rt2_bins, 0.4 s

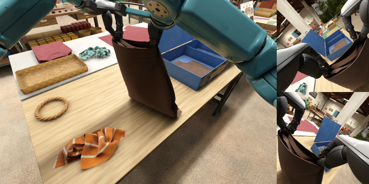R 582 -49 398, 29 9 -95, 92 -31 25, 0, tips 15 37 125, 22 50 125, 6 51 126. L 648 71 404, 15 -20 -97, -78 58 -24, 0, tips 16 -36 124, 21 -49 125, 3 -47 122. Base. Head 0 42. Camera 148 0 581, 74 0 -67, 0 -100 0

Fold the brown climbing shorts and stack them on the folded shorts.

0 128 128 156 128 128 128 255 128 128 128 128 128 128 128 128 128 128 128 156 128 128 128 255 128 128 128 128 128 128 128 128 128 128 128 128 128 128
